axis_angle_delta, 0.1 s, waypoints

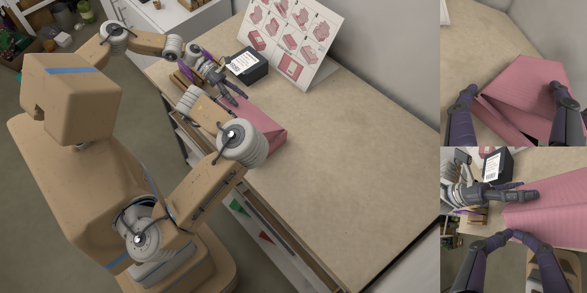R 418 51 1008, 44 43 -79, 4 -88 -46, 0, tips 0 -9 145, 0 5 145. L 536 58 953, 18 -89 -42, -63 -43 65, 126, tips 0 73 146, 0 -73 146. Base. Camera 60 -624 1968, 25 48 -84, 79 -60 -11

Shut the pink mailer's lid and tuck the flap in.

right position: 0.0 0.0 -2.5; rotation: 0.34 0.39 -0.86 1.7; thumb: 0.0 0.3 -0.1; index: 0.0 -0.2 -0.1
left position: -0.2 0.1 -0.4; rotation: 0.67 -0.55 -0.50 2.2; gripper: 12.6; thumb: 0.0 0.1 0.0; index: 0.0 0.1 0.0
base: 0.0 0.0 0.0
